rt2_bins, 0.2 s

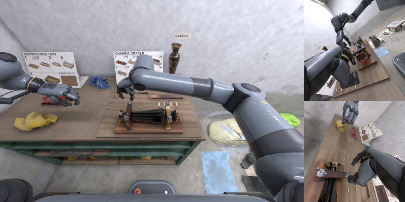R 518 134 216, 0 1 -100, 43 90 1, 21, tips 17 20 124, 26 72 125, 6 44 75, -13 41 66. L 458 383 225, 3 -26 -96, -16 95 -26, 8, tips 17 -29 107, 25 -64 109, 6 -44 75, -13 -40 66. Base. Head 0 47. Camera 129 1 603, 68 0 -73, 0 -100 0

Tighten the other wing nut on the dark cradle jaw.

0 121 127 129 128 127 184 202 128 129 128 128 128 128 128 128 128 128 128 128 128 128 128 128 128 128 234 128 128 128 128 128 128 128 128 128 128 128 128 128 128 128 128 128
